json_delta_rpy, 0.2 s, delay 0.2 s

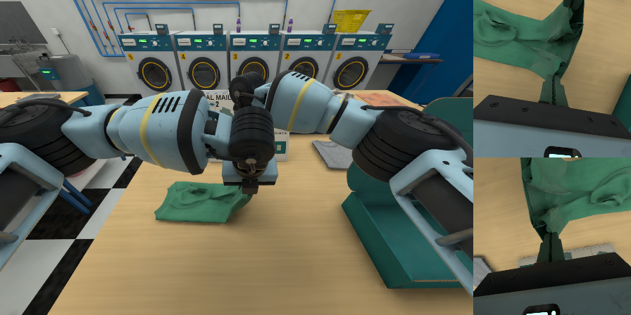R 578 -33 172, -7 -2 -100, 0 100 -2, 2. L 446 -31 172, 24 -3 -97, -1 -100 3, 3. Base. Head 0 42. Camera 190 -1 514, 74 0 -67, 0 -100 0

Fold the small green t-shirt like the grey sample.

{"right": {"grip": 0.00}, "base": {"forward": 0.0, "left": 28.4, "turn_left": 0.0}}
